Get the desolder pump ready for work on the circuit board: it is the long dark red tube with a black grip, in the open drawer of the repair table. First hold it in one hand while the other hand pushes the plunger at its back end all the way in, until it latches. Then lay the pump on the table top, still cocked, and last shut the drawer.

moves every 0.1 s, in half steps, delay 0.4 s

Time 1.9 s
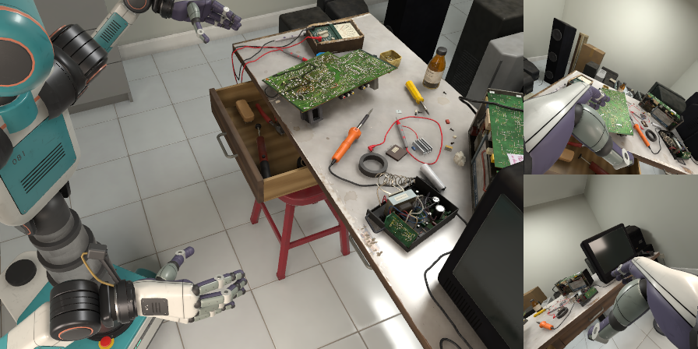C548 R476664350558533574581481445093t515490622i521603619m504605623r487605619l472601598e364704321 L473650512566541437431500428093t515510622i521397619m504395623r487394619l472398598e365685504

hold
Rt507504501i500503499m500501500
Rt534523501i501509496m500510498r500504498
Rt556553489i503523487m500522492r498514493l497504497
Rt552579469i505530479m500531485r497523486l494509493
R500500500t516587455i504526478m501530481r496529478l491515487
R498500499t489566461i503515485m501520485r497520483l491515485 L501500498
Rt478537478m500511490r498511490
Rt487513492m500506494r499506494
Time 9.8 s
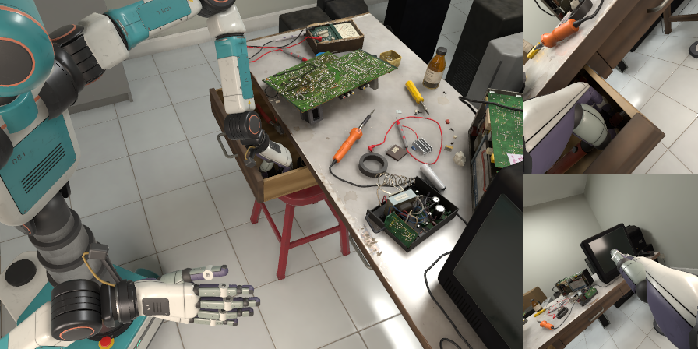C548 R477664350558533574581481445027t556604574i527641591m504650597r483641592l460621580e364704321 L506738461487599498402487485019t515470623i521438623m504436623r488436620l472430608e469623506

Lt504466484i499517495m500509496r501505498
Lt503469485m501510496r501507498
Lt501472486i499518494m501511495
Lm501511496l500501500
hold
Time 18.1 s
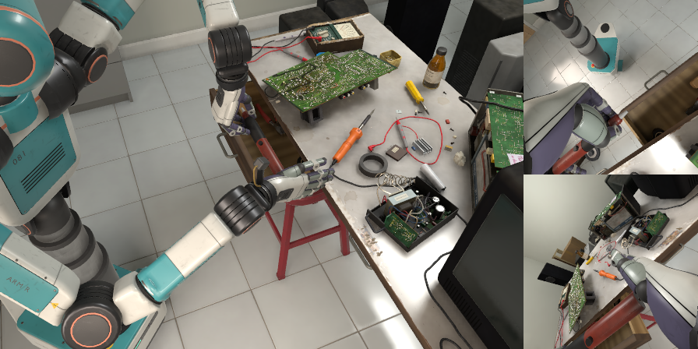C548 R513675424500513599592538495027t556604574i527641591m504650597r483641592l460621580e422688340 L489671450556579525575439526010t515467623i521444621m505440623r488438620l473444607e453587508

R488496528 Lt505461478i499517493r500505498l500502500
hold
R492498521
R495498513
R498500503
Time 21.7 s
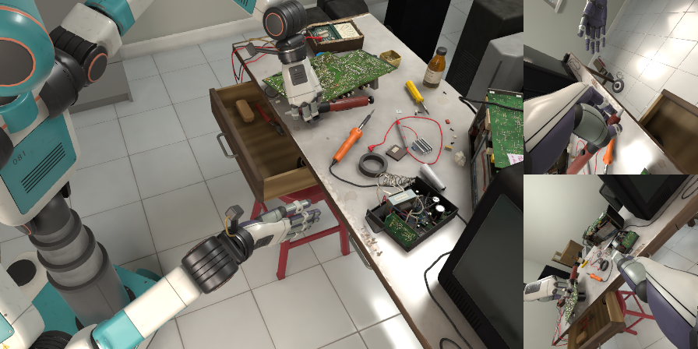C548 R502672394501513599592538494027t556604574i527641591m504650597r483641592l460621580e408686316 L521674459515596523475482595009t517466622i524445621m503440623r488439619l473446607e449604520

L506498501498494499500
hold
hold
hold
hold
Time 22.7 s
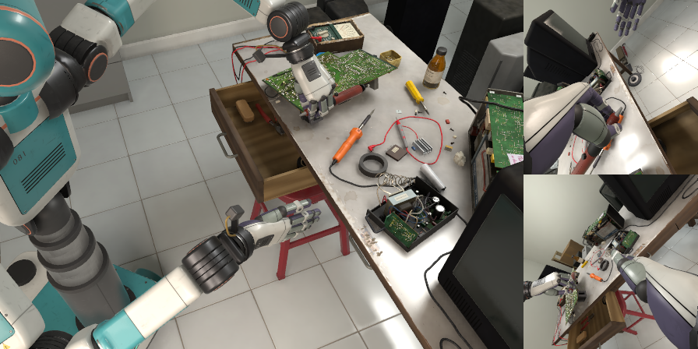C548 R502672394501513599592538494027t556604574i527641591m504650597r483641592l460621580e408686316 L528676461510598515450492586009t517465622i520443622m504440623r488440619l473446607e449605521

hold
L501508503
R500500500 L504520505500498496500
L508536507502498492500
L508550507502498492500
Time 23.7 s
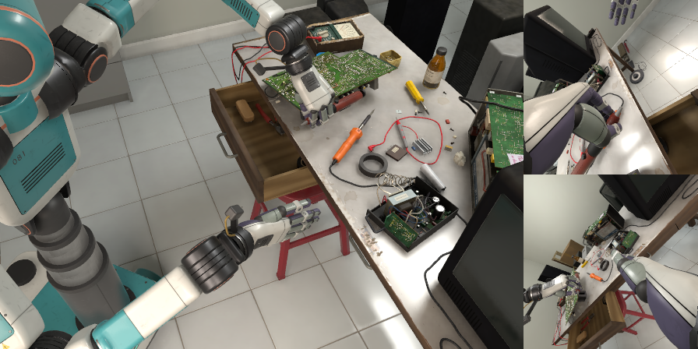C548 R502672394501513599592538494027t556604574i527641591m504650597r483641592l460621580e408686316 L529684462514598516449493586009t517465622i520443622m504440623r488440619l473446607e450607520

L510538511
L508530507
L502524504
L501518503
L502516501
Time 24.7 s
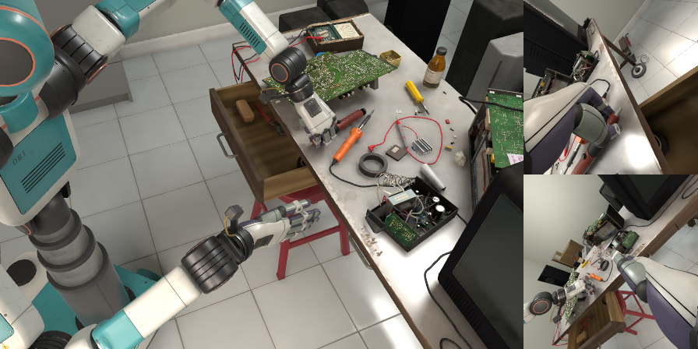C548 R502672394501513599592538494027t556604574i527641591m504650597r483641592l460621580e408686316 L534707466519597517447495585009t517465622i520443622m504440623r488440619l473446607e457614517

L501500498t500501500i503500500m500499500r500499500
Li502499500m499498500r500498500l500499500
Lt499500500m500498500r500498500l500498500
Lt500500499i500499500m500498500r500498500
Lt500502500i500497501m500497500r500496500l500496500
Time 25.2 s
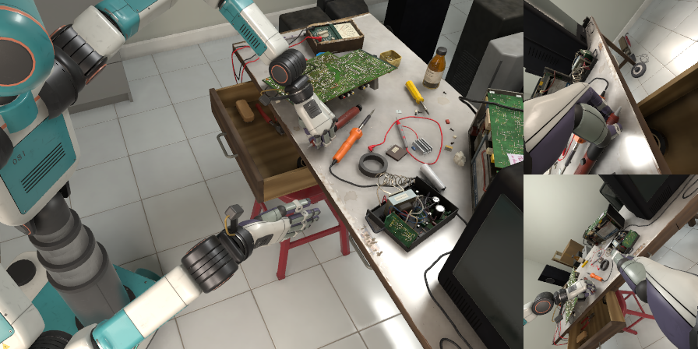C548 R502672394501513599592538494027t556604574i527641591m504650597r483641592l460621580e408686316 L534708467519597517447495585009t518466622i519442622m504441623r488441619l473446607e458614517

Lt499506499i500493501m500494500r500493500l500494501
Lt498510499i501486501m500491500r500490500l499486501
Lt498508500i501485500m500492500r500491500l499486500
Lt498504500i501486499r500495500l500490500
Li501489498m500499500r500499500l500495500
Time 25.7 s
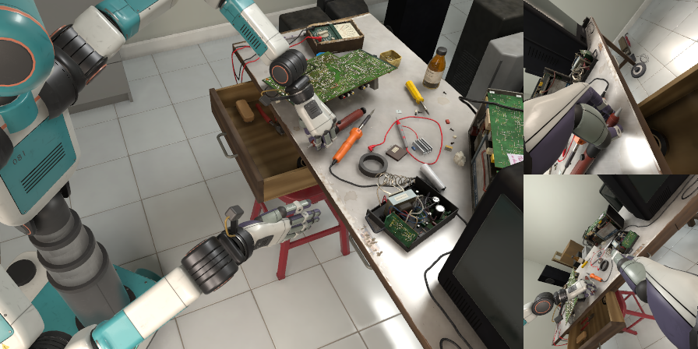C548 R502672394501513599592538494027t556604574i527641591m504650597r483641592l460621580e408686316 L534708466519597517447495585015t518469622i520440622m504437623r488436619l473443607e458614516

Lt499499500i501493499r500501500
Li501496500
L497498501i501499501l500499500
L494486499i501500501
L490470494500498500500i500502501e492480502
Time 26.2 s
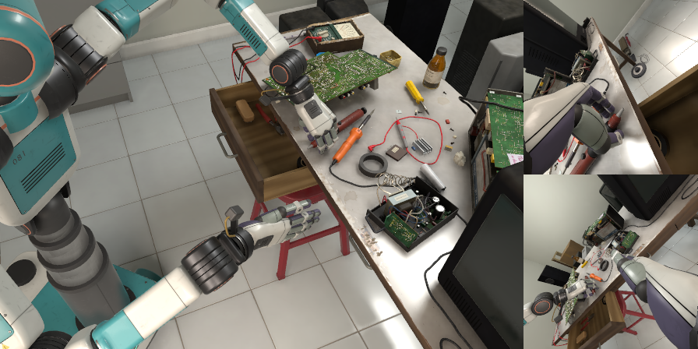C548 R502672394501513599592538494027t556604574i527641591m504650597r483641592l460621580e408686316 L534708466519597517447496585036t515477622i521424622m504429623r488427619l473428608e458614516

L480444486498498499500i499505501e479466508
L472424481498496496500i499506500e466456514
L457432481493488491500e458450515
L449450484489482487500
L451470489487480487500e441510539
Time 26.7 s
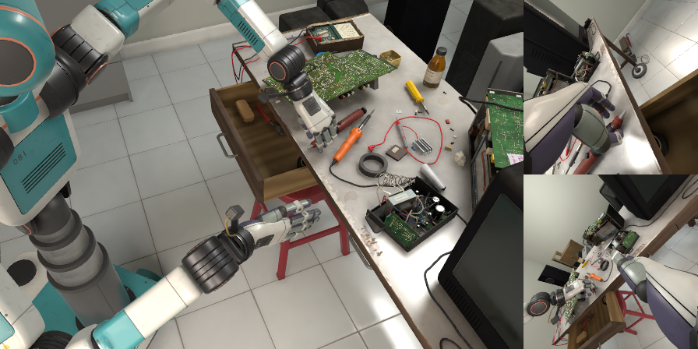C548 R502672394501513599592538494027t556604574i527641591m504650597r483641592l460621580e408686316 L533705466519597517447496585035t515476622i522423623m504429623r488428619l473427608e457612517

L457488493487478487500e446540543
L462500493488478486500t500498500m500502500r500501500e456544534
L461508491487478483500t500496500i500502500m500505500r500504500l500503500e462540528
L457514493485476482500t500496500m500505500
L457520493484474481500t500496500i500502500m500505500r500504500l500503500
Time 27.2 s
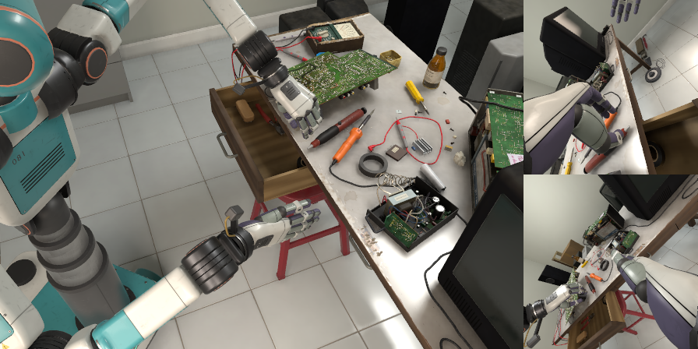C548 R502672394501513599592538494027t556604574i527641591m504650597r483641592l460621580e408686316 L521689461527596511436509576032t515476622i521429623m504429623r488428619l473427608e444605524

L456526492484474481500t500496500i500502500m500505500r500504500l500504500
L454532491484476481500t500496500i500502500m500505500l500504500
L451536492484476481500t500496500i500502500m500505500r500504500l500504500
L448542490484474481500t500496500i500502500m500505500r500504500l500505500
L443546489485474479500t500496500i500502500m500505500l500505500
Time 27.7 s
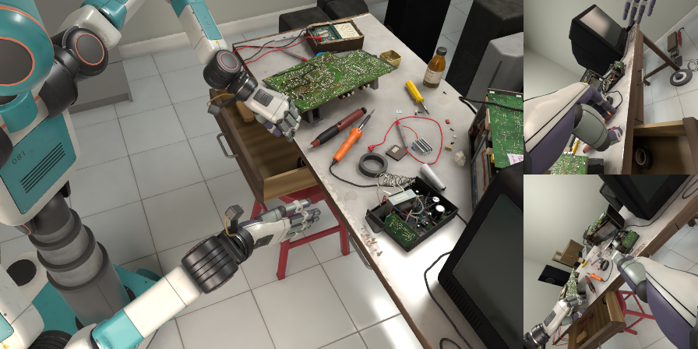C548 R502672394501513599592538494027t556604574i527641591m504650597r483641592l460621580e408686316 L510693459541591506424530557024t515472622i521431623m504435623r488433619l473430608e434616531

L436548487485476479500t500496500i500503500m500505500r500504500l500506500
L430548484485476482500t500497500m500505500r500504500l500506500
L430550484485474482500t500497500i500503500m500505500l500506499
L434558486485474482500t500496500i500503500m500504500r500504500l500506499
L443570489484474481500i500503500r500504500
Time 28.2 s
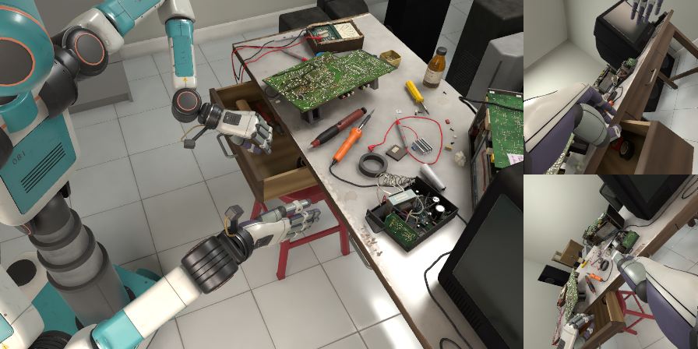C548 R502672394501513599592538494027t556604574i527641591m504650597r483641592l460621580e408686316 L498703456555584503421550534013t515466622i521434623m504442623r488438619l473436608e439628530

L457580493485476482500t500496500i500503500l500501500
L481586500489480484500t500496500i500503499r500504500
L500582504493484489500t500496500i500504499r500504500l500501500
L507562504494490494500
L505536503497494498500i500499500e487526490
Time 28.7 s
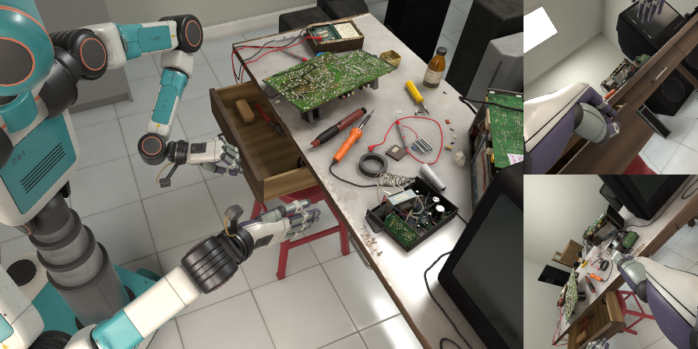C548 R502672394501513599592538494027t556604574i527641591m504650597r483641592l460621580e408686316 L479720452569572505428569504002t515461622i521439623m504449623r488444619l472446607e444659521

L501516503
R500498500 Lt499499500
R501498498
Li500497501
L502498501t501492496i500499500m500503498r500499500l500499500
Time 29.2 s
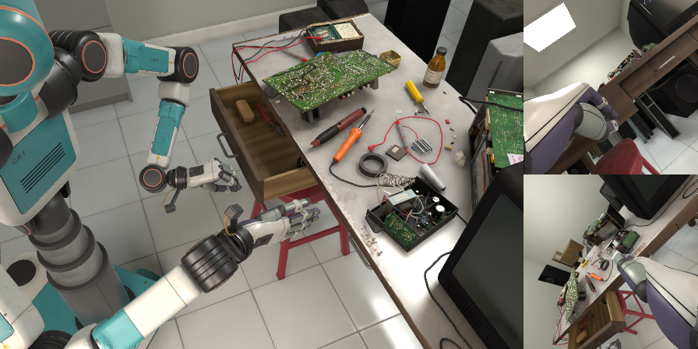C548 R502672394501513599592538494027t556604574i527641591m504650597r483641592l460621580e408686316 L479736453574567509434574492000t516457622i521442622m504449623r488449619l472446607e440677513

R498500499 L510498503501502498500t503479489i500507498m500506497
L518498509t505469481i499515495m501510495
R499500502 L530500516500500496500t503476485i499513496m501508496
L544500520500500493500t501487493i499508498m500503498
L557502522500500488500t500497498i500503499m499500500
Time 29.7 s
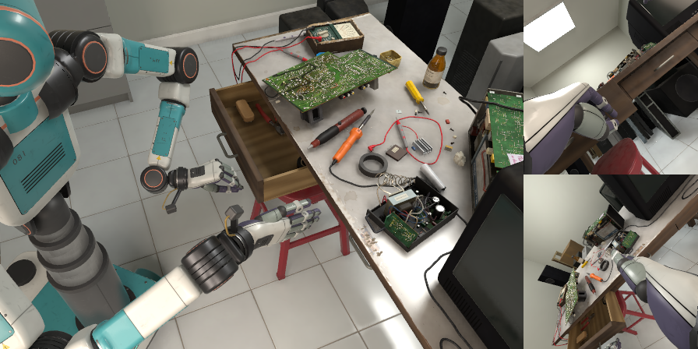C548 R502672394501513599592538494027t556604574i527641591m504650597r483641592l460621580e408686316 L479737453574567509433574492000t516454621i521439622m504449623r488448619l473446607e440677513

L570502528501500482500t499506502i501496501m500497501
L583504533503500479500t499506501
L586504535504498477500i501494501
L585504533503498476500
L581502532502500478500e520508479
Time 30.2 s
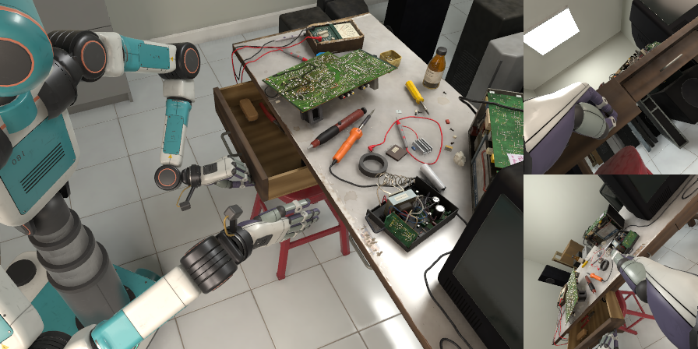C548 R502672394501513599592538494027t556604574i527641591m504650597r483641592l460621580e408686316 L490737457579561508439579493000t516449619i521441622m504453621r488449618l473446607e441675514

L576502532501500482500m499497502
L571500529502500485500r499497502
L563500524502500489500
R502500501 L556498520m500498501
L540498515499500497500
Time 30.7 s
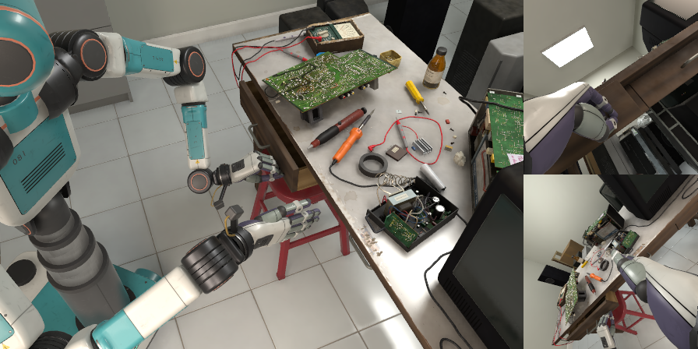C548 R502672394501513599592538494027t556604574i527641591m504650597r483641592l460621580e408686316 L511738466589544510456590495000t516452619i521441621m505453621r488451617l473446607e445676510

L526498511
L515498507i500495502
hold
Li500496501
hold
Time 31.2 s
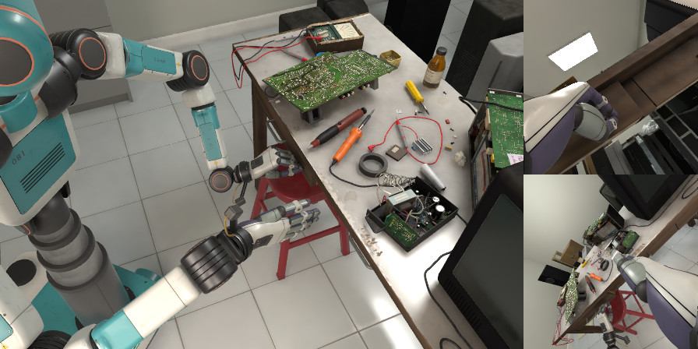C548 R502672394501513599592538494027t556604574i527641591m504650597r483641592l460621580e408686316 L523738470592538510463593496000t516452619i522441622m504452622r488452618l473446607e447678507

hold
R500500500 L511498504
L515498507
L516498508t498502501
L516498508i500496501
L516498508
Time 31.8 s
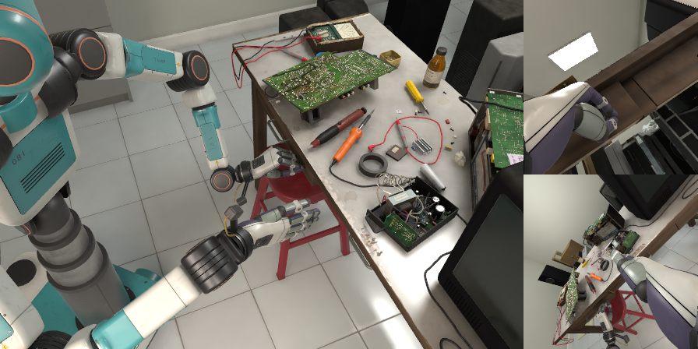C548 R502672394501513599592538494027t556604574i527641591m504650597r483641592l460621580e408686316 L524738471592538510463593496000t516452619i521441622m504452622r488452618l473446607e448678506

L516498508i499497501
L516498508
L516498508
L515498507
L513498505
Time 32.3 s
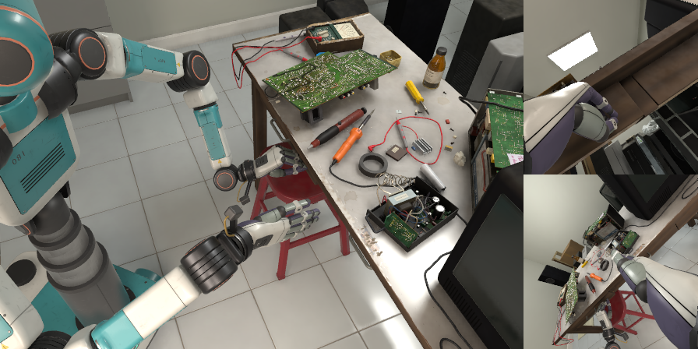C548 R502672394501513599592538494027t556604574i527641591m504650597r483641592l460621580e408686316 L526738471592538510463593496000t516453619i521441622m504452622r488452618l473446607e448678506

L512498507
L512498507
L512498507
L512498507
L512498507
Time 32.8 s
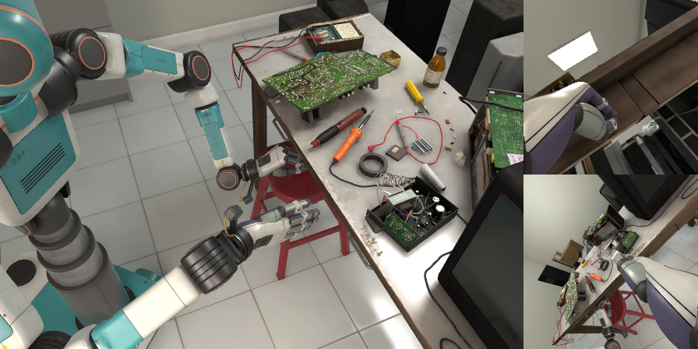C548 R502672394501513599592538494027t556604574i527641591m504650597r483641592l460621580e408686316 L528738472592538510463593496000t516453619i521441622m504452622r488452618l473446607e448678506

L514498508
L514498508
L514498508
L518498509
L500500500i500496501
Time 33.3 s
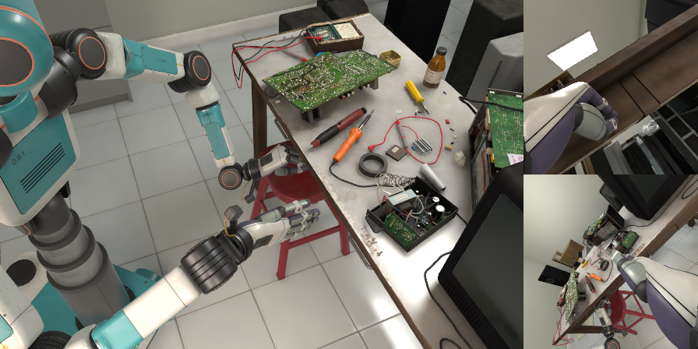C548 R502672394501513599592538494027t556604574i527641591m504650597r483641592l460621580e408686316 L530738473592538510463593496000t516453619i521441622m504452622r488452618l473446607e449678506

hold
L502500501
hold
hold
hold
L489498498t498503501m500498501r499496501
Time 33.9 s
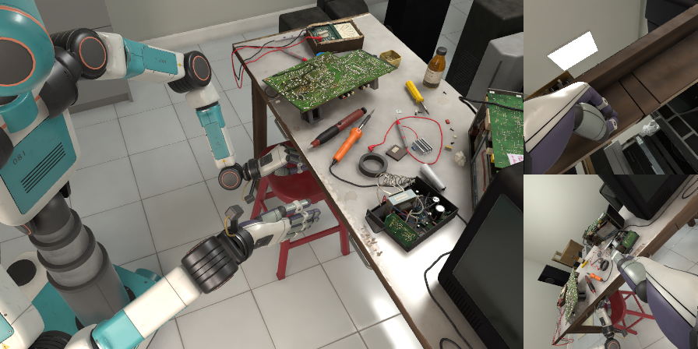C548 R502672394501513599592538494027t556604574i527641591m504650597r483641592l460621580e408686316 L530738473592538510463593496000t516453619i521440622m504452622r488451618l473446607e449678506

L475498492t498510502i500495501m500491502r499492502l499494501
L451498480t498519503i500493501m500486502r500484501l499487501
L433492472t498522502i500492500m500478502r500483500l500485501
L429480471i500495500m500486500r501486500l501492500
L436466475m500492499r500494500l501495500
L455466482r500498500l500496500
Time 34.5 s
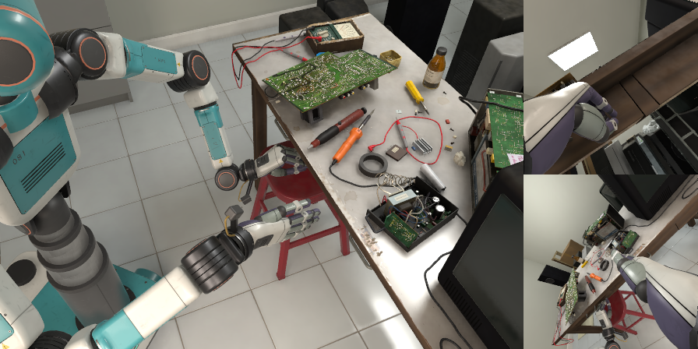C548 R502672394501513599592538494027t556604574i527641591m504650597r483641592l460621580e408686316 L526738471592537510463593496000t515457620i521437623m504447623r487445620l472443608e448678506

L474476489t501501500
L489488496
Lt501499501
hold
hold
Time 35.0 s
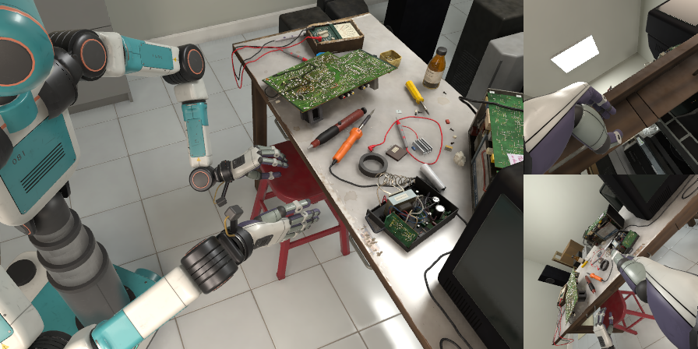C548 R502672394501513599592538494027t556604574i527641591m504650597r483641592l460621580e408686316 L510731465592538510462593496030t514476621i521431623m504430623r487430620l472429608e444675511

hold
hold
hold
hold
hold
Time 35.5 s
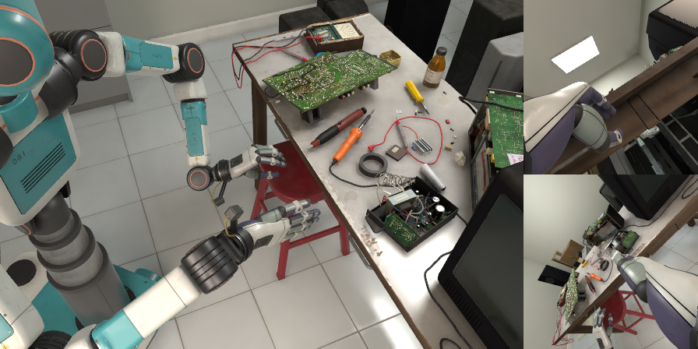C548 R502672394501513599592538494027t556604574i527641591m504650597r483641592l460621580e408686316 L509730465592538510463593496030t515475622i521430623m504430623r487430620l472428608e444675512

hold
hold
hold
hold
hold
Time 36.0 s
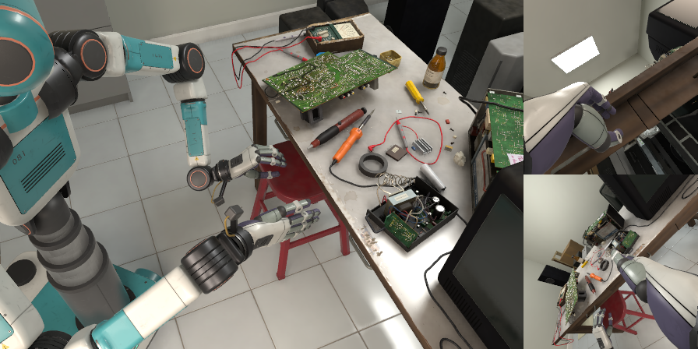C548 R502672394501513599592538494027t556604574i527641591m504650597r483641592l460621580e408686316 L509730465592537510463593496030t515475622i521430623m504430623r487430620l472428608e444675512

done
